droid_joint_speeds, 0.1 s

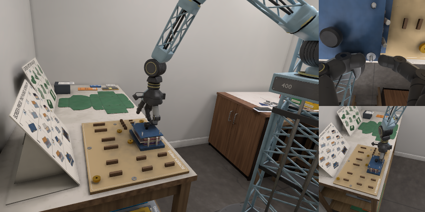R joints 41 55 -10 101 19 26 39, 499 -495 74, 0 0 -100, -22 -97 0, 21, tips 0 -23 158, 30 121 160, 0 21 160, -30 123 159. Torso joints 714. Camera 1022 241 472, -58 -75 -32, -81 58 9

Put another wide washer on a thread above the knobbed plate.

[-0.04, -0.13, -0.05, 0.00, -0.03, 0.14, 0.03, 0.86, 0.000, 0.000, 0.000, 0.000, 0.000, 0.000, 0.000, 0.000, 0.000, 0.000, 0.000, 0.000, -0.001]
